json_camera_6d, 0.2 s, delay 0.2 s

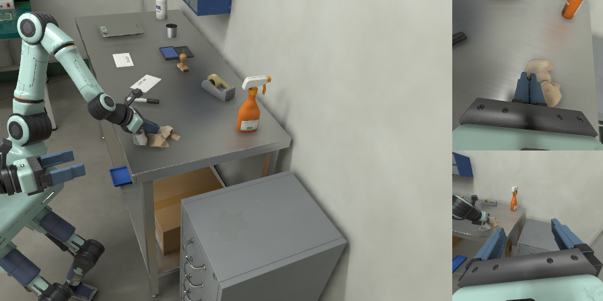R -371 30 912, 82 -25 51, 57 30 -76, 94. L -256 -80 1334, 57 24 78, 56 58 -59, 6. Camera 1714, 9 -75 -65
{"right": {"position": [-0.371, 0.030, 0.912], "rotation": [-0.038, -0.918, -0.394, 0.569, 0.305, -0.764], "gripper": 0.094}, "left": {"position": [-0.256, -0.080, 1.334], "rotation": [0.599, -0.776, -0.197, 0.558, 0.581, -0.592], "gripper": 0.006}}

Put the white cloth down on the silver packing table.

{"right": {"position": [-0.371, 0.030, 0.912], "rotation": [-0.038, -0.918, -0.394, 0.569, 0.305, -0.764], "gripper": 0.094}, "left": {"position": [-0.256, -0.080, 1.334], "rotation": [0.599, -0.776, -0.197, 0.558, 0.581, -0.592], "gripper": 0.046}}
